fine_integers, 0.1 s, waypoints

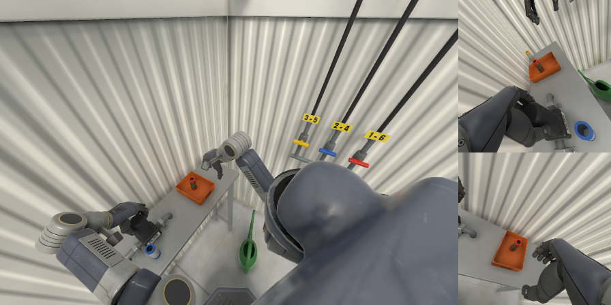R 440 -309 224, 0 0 -100, 100 -1 0, 60, tips 15 9 124, 21 84 125, 4 84 125, -13 84 122, -28 87 109. L 503 13 138, 0 0 -100, -47 88 0, 45, tips 26 -18 124, 19 -79 125, 3 -77 126, -13 -70 122, -28 -73 110. Base. Camera 93 -60 722, 53 -52 -68, -70 -71 0
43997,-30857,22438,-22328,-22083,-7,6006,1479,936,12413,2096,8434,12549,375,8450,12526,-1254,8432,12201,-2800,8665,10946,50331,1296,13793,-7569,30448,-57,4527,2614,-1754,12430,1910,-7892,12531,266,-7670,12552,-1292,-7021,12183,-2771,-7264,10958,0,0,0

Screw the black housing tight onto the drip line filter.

43980,-30906,22401,-22326,-22083,-6,6008,1486,942,12415,2093,8453,12549,380,8511,12531,-1250,8452,12202,-2795,8684,10941,50359,1220,13819,-7336,30533,-70,4764,2614,-1554,12430,1910,-8092,12531,266,-7870,12553,-1292,-7321,12183,-2771,-7564,10958,-28,4,2
